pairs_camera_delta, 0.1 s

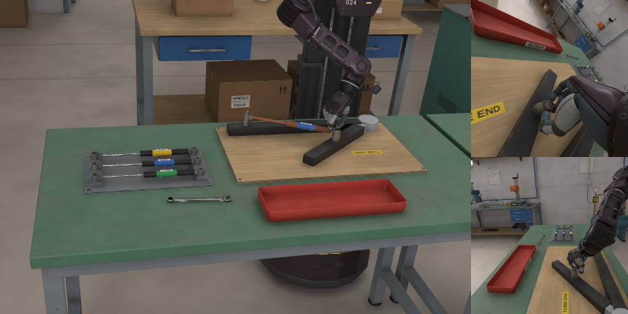R 310 -84 1812, -5 87 49, -69 33 -64, 13, tips 14 22 91, 14 57 91, 5 37 61, -8 33 53, -18 32 47. Base. Camera 843, 6 -87 -48

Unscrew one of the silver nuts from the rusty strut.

position x=+0 y=-2 z=-2 rotation rx=-2.3 ry=+28.0 rz=+16.4 grip=-7 thumb thumb_x=+0 thumb_y=+5 thumb_z=+0 index index_x=+0 index_y=-5 index_z=+0 middle middle_x=+0 middle_y=+0 middle_z=+0 ring ring_x=+0 ring_y=+1 ring_z=+3 little little_x=+0 little_y=+1 little_z=+3 | base forward=+0 left=+0 turn_left=+0.0
